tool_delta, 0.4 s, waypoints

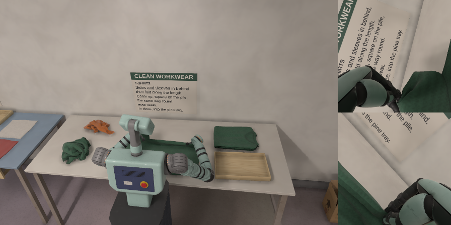R 141 1386 1636, 5 96 28, 16 -28 95, 0, tips 12 30 105, 18 40 105, 3 40 106. L -305 1325 1733, -22 85 47, -51 31 -80, 0, tips 10 -53 99, 17 -36 103, 4 -31 101. Base. Camera 1449, -3 55 83, 100 6 0

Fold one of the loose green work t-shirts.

R500479486487500500501t507543473i497474483m503484489 L506540464506500482500t508475481i497521486m500507495 B500500500
